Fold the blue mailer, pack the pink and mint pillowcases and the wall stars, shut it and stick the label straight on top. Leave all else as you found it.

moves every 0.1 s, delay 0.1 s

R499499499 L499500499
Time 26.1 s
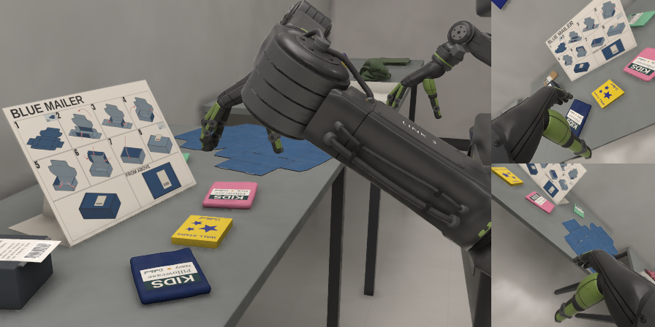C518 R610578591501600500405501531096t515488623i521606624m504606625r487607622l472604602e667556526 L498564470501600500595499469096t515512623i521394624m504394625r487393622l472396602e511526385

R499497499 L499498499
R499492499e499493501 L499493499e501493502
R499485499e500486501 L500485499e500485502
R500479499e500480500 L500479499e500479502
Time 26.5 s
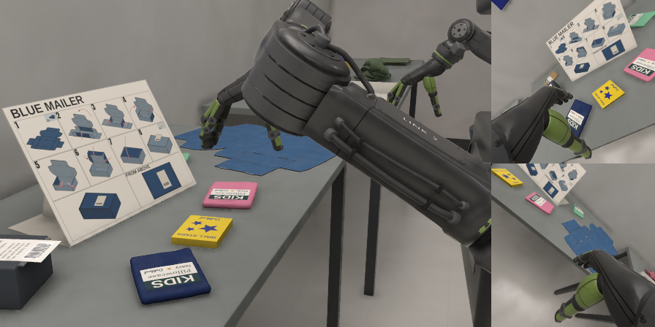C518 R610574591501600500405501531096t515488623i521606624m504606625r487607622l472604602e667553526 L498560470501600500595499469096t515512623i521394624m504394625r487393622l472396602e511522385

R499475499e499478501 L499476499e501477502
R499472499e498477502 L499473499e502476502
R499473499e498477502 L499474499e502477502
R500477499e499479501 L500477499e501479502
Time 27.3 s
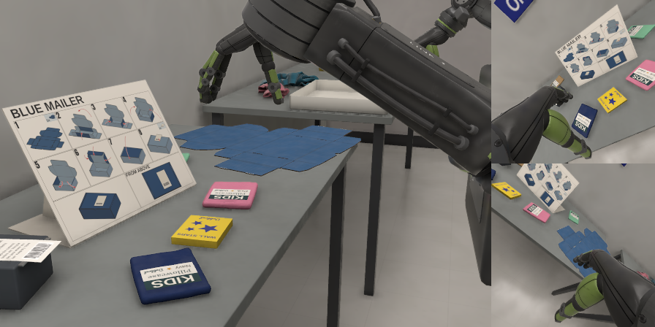C518 R610555591501600500405501531096t515488623i521606624m504606625r487607622l472604602e667535526 L498541470501600500595499469096t515512623i521394624m504394625r487393622l472396602e511504385

R500479499e499481501 L499480499e501480502
R500479499e499481501 L500480499e501480502
R499480499e499481501 L500481499e500481502
R499481499e500481500 L500481499e500481502
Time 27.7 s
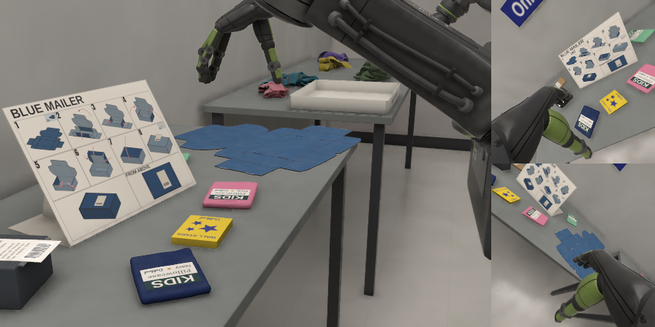C518 R610546591501600500405501531096t515488623i521606624m504606625r487607622l472604602e667526526 L498532470501600500595499469096t515512623i521394624m504394625r487393622l472396602e511495385

R500486499e501483500 L500486499e499483502
R500491499e501489500 L499492499e499489502
hold
hold
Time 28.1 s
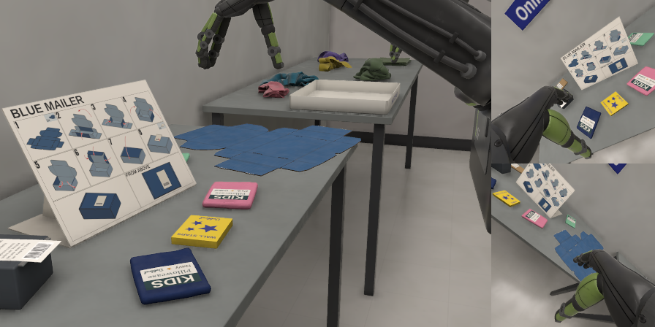C518 R609543591501600500405501531096t515488623i521606624m504606625r487607622l472604602e667521526 L498529470501600500595499469096t515512623i521394624m504394625r487393622l472396602e510490385

hold
hold
hold
L500499498 B500499500
B500496500
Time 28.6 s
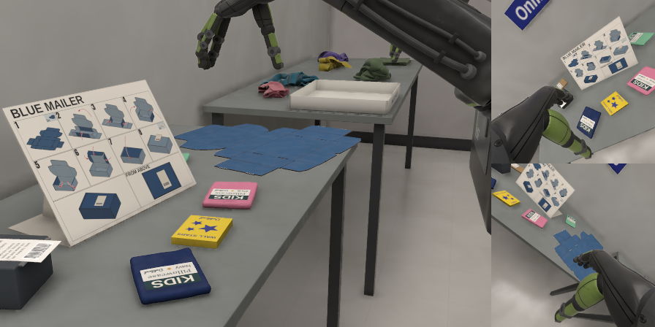C518 R610542591501600500405501531096t515488623i521606624m504606625r487607622l472604602e667521526 L498529470501600500595499469096t515512623i521394624m504394625r487393622l472396602e510490385

B501492499
B501488499
B501484499
B501480499
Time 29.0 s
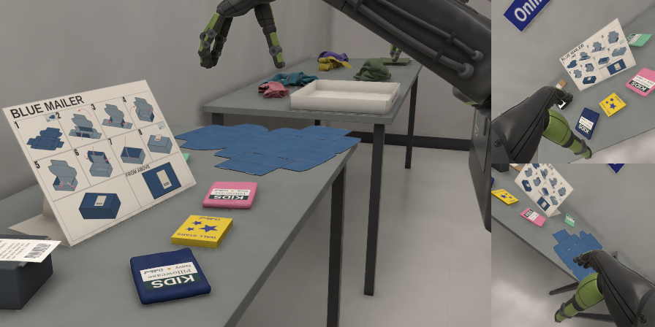C518 R611543595501600500405501531096t515488623i521606624m504606625r487607622l472604602e668521530 L499529475501600500595499469096t515512623i521394624m504394625r487393622l472396602e512490390

R500499499 B502477498
B502473498
B502470498
B503466498
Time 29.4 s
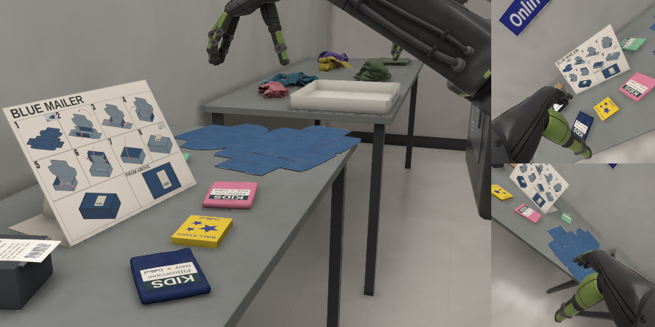C518 R615543606501600500405501532096t515488623i521606624m504606625r487607622l472604602e672521541 L502529486501600500595499468096t515512623i521394624m504394625r487393622l472396602e514490402

B503463498
B503460497
B503457497
B503454497
